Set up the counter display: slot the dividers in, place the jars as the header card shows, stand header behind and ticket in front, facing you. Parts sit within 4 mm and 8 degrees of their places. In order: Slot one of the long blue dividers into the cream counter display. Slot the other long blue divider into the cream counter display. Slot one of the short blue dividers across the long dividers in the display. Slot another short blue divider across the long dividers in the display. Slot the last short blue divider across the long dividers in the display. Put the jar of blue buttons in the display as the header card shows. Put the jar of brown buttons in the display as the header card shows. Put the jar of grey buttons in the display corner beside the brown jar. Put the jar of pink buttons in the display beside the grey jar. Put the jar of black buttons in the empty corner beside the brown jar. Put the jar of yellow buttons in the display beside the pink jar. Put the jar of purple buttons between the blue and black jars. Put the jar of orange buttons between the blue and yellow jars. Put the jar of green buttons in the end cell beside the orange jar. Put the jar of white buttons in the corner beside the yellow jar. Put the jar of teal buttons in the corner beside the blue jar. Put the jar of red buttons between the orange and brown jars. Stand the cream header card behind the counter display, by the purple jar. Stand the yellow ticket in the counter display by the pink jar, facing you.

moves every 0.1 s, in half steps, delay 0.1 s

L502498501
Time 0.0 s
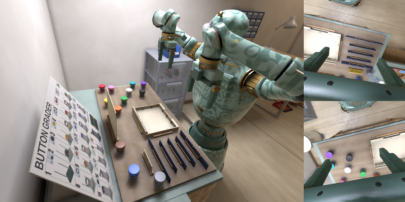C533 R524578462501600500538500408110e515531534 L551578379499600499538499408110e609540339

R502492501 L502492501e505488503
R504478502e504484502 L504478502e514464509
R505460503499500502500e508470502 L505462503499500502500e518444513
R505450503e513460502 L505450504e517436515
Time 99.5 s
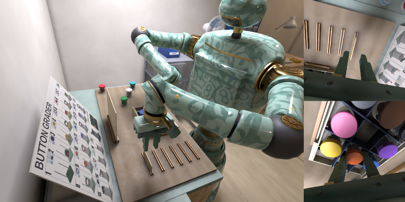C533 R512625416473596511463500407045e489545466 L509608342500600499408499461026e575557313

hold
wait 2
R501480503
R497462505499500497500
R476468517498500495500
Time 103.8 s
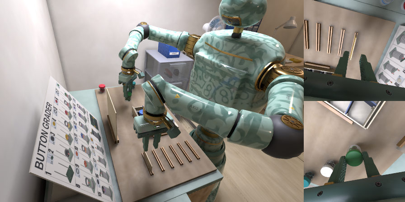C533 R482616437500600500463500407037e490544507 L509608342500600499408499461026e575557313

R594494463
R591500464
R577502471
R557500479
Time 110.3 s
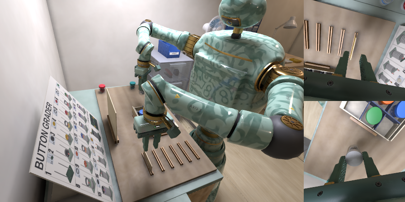C533 R501611446500600501463501407037e494543516 L509608342500600499408499461026e575557313

R584502437
R578504440
R558514455
R536524471
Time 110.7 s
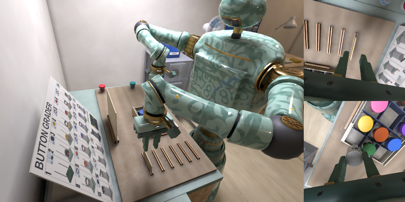C533 R517612433500600501463501407037e489543499 L509608342500600499408499461026e575557313

R517518488
hold
hold
hold
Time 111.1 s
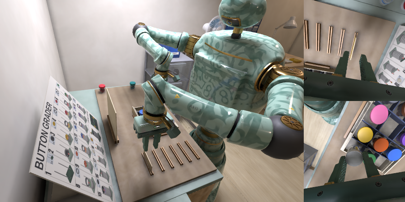C533 R519615432501600500463501407037e488545496 L509608342500600499408499461026e575557313

R500520500
R500538500499500497500
R500544500
R499538502
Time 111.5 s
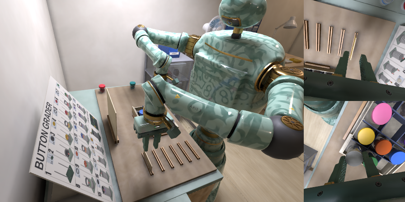C533 R519620432502600500463501407037e488548496 L509608342500600499408499461026e575557313

R502526501
R500514500
R500506500
R500502500500500500508
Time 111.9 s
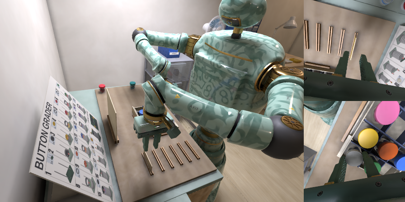C533 R519625432502600500463501407037e487551496 L509608342500600499408499461026e575557313

hold
hold
hold
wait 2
R502480501
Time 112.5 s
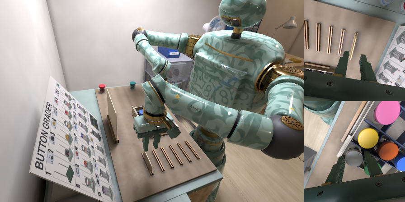C533 R519625432502600500463501407045e487552496 L509608342500600499408499461026e575557313

R499464506
R486466524
R468480547500500500507
R454492567
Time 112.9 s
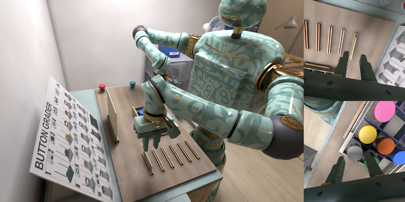C533 R517620434502600500463501407045e488548499 L509608342500600499408499461026e575557313

R445496580502500501507
R444496584
R444498584
R442500583
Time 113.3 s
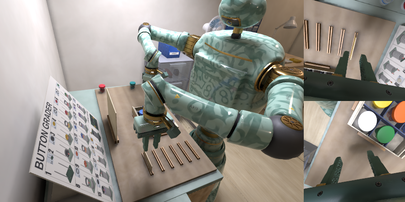C533 R504619453502600500463501407058e499548526 L509608342500600499408499461026e575557313

R441500585501500503500
R441500585
R441500585
R441498585
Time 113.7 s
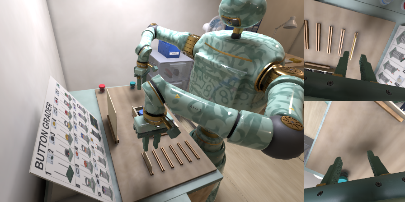C533 R493619468501600500463500407058e508550538 L509608342500600499408499461026e575557313

R442500583
R451500569
R464500551
R480498528
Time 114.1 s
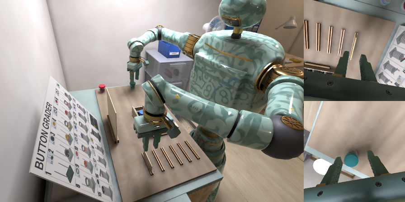C533 R480619487501600500463500407058e519554548 L509608342500600499408499461026e575557313

hold
hold
hold
hold
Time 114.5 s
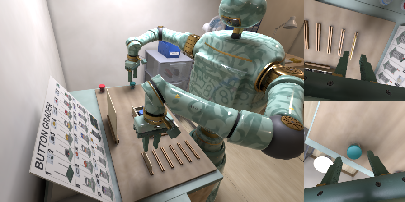C533 R479619489501600501463501407058e519554548 L509608342500600499408499461026e575557313

R503514499
R503526499
R503528499
R502524501500500500491
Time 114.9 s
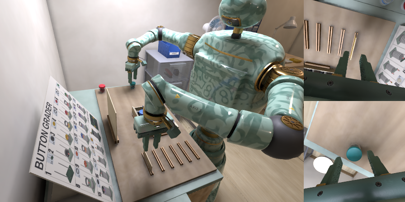C533 R479623489501600501463501407058e519554547 L509608342500600499408499461026e575557313

R502518501
R500512500
hold
hold
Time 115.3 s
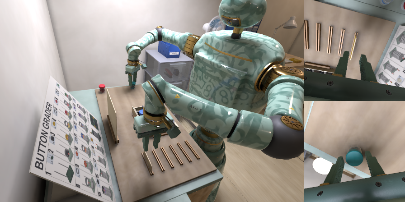C533 R479626489501600501463501407049e518554547 L509608342500600499408499461026e575557313

R502498501499500502486
hold
hold
R501500498
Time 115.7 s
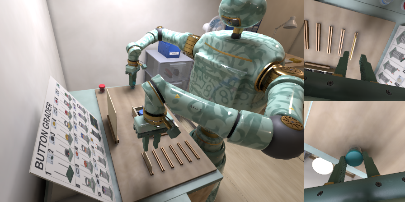C533 R479626489500600501463501407037e519555547 L509608342500600499408499461026e575557313

R501500498500500500497
hold
hold
R502478496
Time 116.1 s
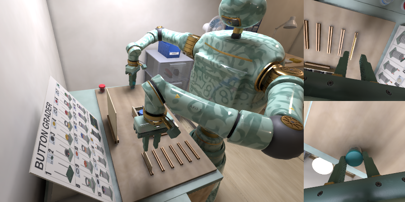C533 R479626489500600501463501407037e518555547 L509608342500600499408499461026e575557313

R505458489
R510452465
R516456439e459472469
R522468419
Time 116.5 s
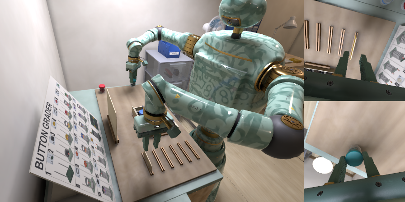C533 R481617481500600501463501407037e515552544 L509608342500600498408499461026e575557313

R522480409
R526494406
R525498403
R524500405
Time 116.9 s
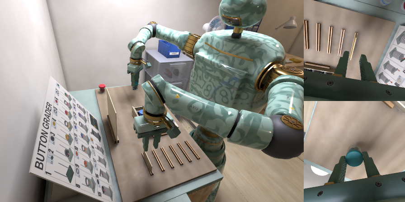C533 R486615461500600501463501407037e502546530 L509608342500600499408499461026e575557313

R524500405
R524500405
R525500403e461488403
R523498402e468488402
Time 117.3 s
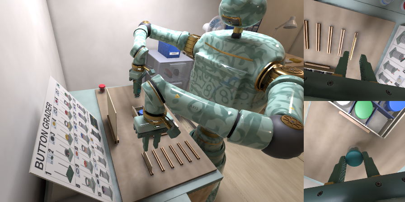C533 R491615440500600501463501407037e492544510 L509608342500600498408499461026e575557313

R523498407e475498405
R520500423
R514500444
R508500470
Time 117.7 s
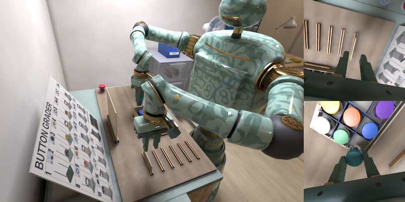C533 R495615423500600501463501407037e488543493 L509608342500600499408499461026e575557313

hold
R500498500
hold
hold
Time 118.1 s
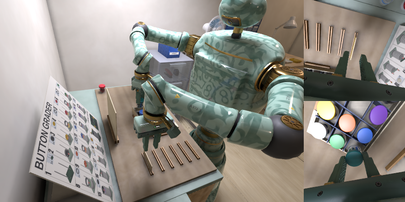C533 R495615422500600500463500407037e488543492 L509608342500600499408499461026e575557313

hold
R502518501
R500536500
R500542500
R500538500
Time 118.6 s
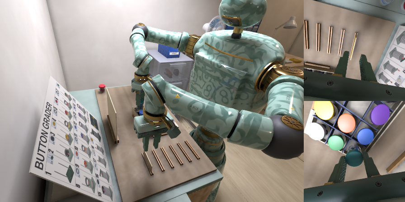C533 R495620422501600500463500407037e487547492 L509608342500600499408499461026e575557313

R502526501
R502516501
hold
R500502500500500500508
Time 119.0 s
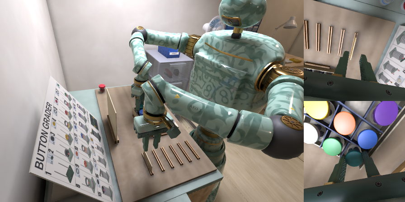C533 R495626422500600500463500407037e487549491 L509608342500600499408499461026e575557313

hold
hold
hold
R495482506
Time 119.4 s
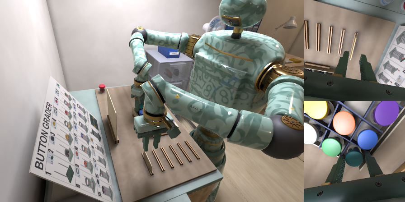C533 R495626422500600500463500407045e487549491 L509608342500600499408499461026e575557313

R483468516
R458468535
R433478554500500500506
R419488565
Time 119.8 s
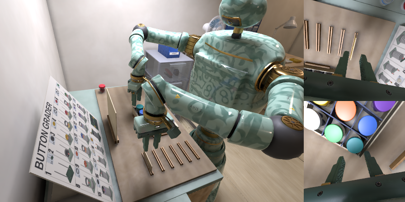C533 R486620429500600500463500407051e488546499 L509608342500600499408499461026e575557313

R417494566500500500507
R416498568
R416498568502500501500
R417498566
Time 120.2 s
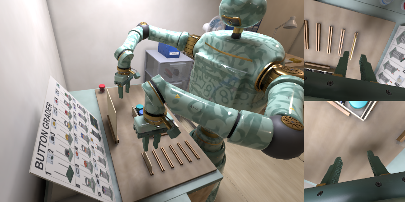C533 R468619444501600500463500407058e491546510 L509608342500600499408499461026e575557313

R417500566
R417500566
R416498568
R417498566
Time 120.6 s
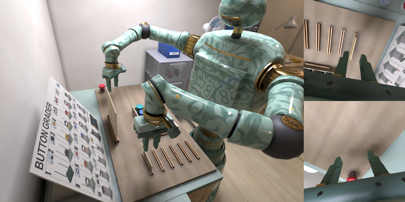C533 R450619459501600500463501407058e493546514 L509608342500600499408499461026e575557313

R417500564
R432500553
R449498540
R472498520
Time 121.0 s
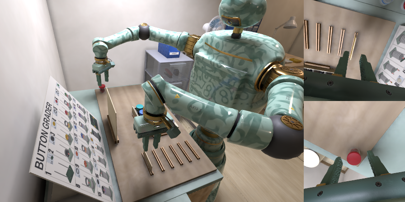C533 R435619471501600501463501407058e492548512 L509608342500600499408499461026e575557313

hold
hold
hold
R503512499
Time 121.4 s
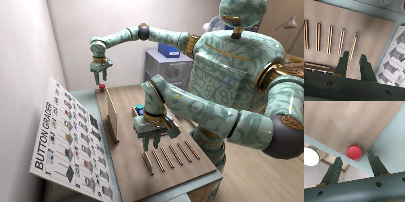C533 R434619471500600501463501407058e492548511 L509608342500600499408499461026e575557313

R503526499
R503528499
R500522500499500502491
R502518501
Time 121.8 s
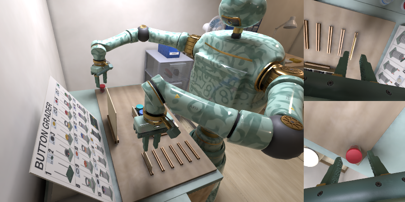C533 R434625471500600501463501407049e491550511 L509608342500600499408499461026e575557313

R502512501
R502506501
hold
hold
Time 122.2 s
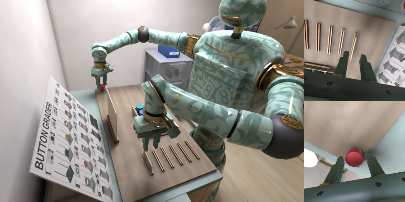C533 R434627471500600501463501407049e491551511 L509608342500600499408499461026e575557313

R500498500500500500486
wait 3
R502500501500500500497
hold
hold
R503474499
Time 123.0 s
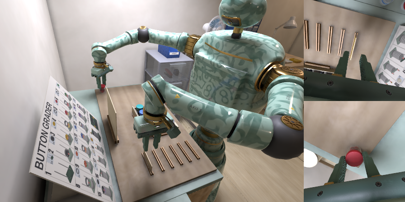C533 R434627471500600501463501407037e491551511 L509608342500600499408499461026e575557313

R506448496
R520426487
R534416476
R552428461
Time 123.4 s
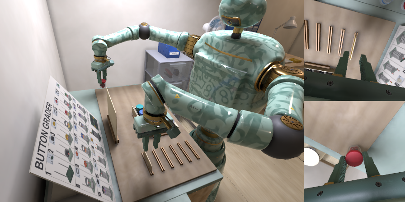C533 R437613468500600501463500407037e493544514 L509608342500600499408499461026e575557313

R567448448
R576470439
R581486435
R583496434
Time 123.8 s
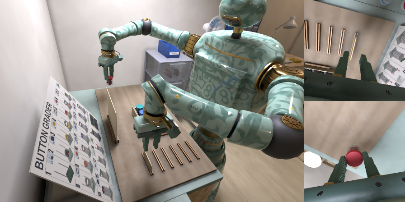C533 R453605456499600501463501407037e494540515 L509608342500600499408499461026e575557313

R583500434e493490479
R583500434
R583500434
R583500434
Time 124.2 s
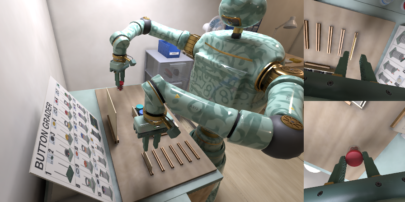C533 R471605441499600501463501407037e492539509 L509608342500600499408499461026e575557313

R583500434
R583500436
R583500436
R583500434
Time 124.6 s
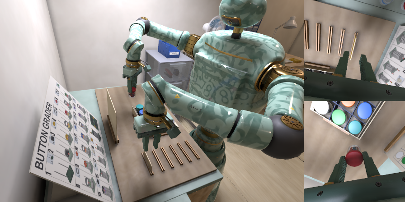C533 R488605427500600501463500407037e489538498 L509608342500600499408499461026e575557313

R582500433
R582500433
R582504437
R578516440
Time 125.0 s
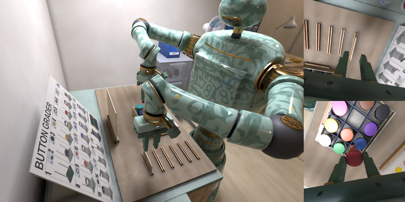C533 R506605412500600501463501407037e488538481 L509608342500600499408499461026e575557313

R567530444
R545542462
R523546480
R509530495
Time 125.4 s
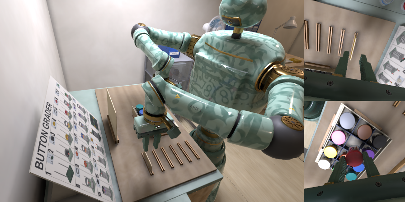C533 R517614404500600501463501407037e489543469 L509608342500600499408499461026e575557313

hold
hold
hold
R500518500
R502538501
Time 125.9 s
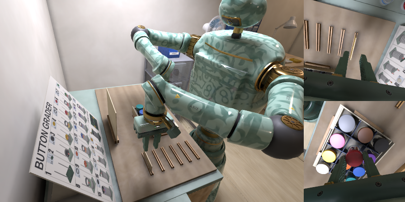C533 R517615404500600500463500407037e488544469 L509608342500600499408499461026e575557313

R502544501
R500536500
R502526501
R502516501
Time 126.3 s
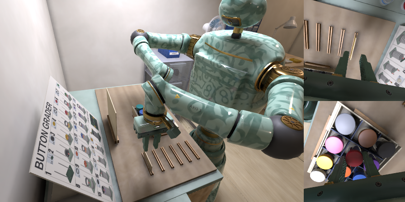C533 R517624404500600500463500407037e488550468 L509608342500600499408499461026e575557313

hold
R500502500501500498510
R500502500501500498508
hold
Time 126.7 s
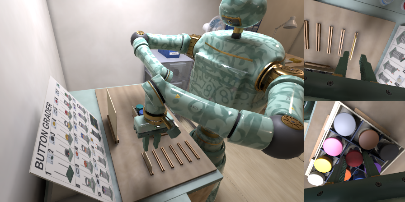C533 R517626404501600501463501407047e488551467 L509608342500600499408499461026e575557313

hold
hold
hold
hold
R499476502499506502500
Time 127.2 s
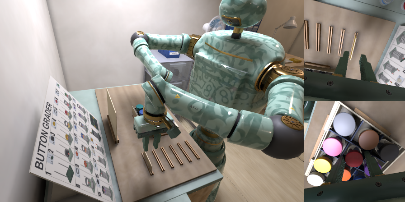C533 R517626404501600501463501407045e488551467 L509608342500600499408499461026e575557313

R499448502499512502500
R498424499500518500500
R492408498500526500490
R480400495500530500500
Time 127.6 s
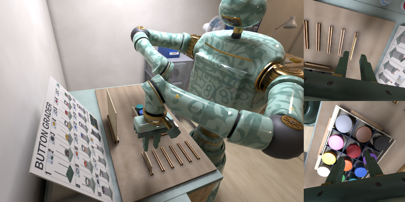C533 R516610403500600500450500413037e489542470 L509608342500600499408499461026e575557313

R470404492500530500489
R453414486500530500500
R438428481500530500500
R420450477500530500500
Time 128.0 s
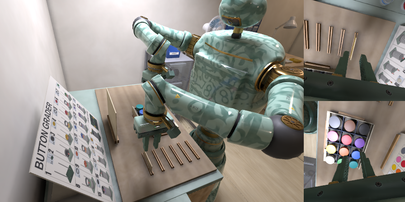C533 R506592400501600500432500427026e490532471 L509608342500600499408499461026e575557313

R409472473502530501500
R405488471502530501500
R401496470499530502500
R400500471499530502500
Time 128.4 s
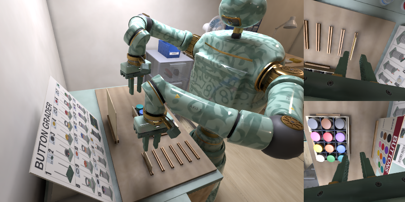C533 R485588394501600501417501444026e492531466 L509608342500600499408499461026e575557313

R405502471499528502500
R418502476499524502500
R440500482501518503500
R469502491501510503500
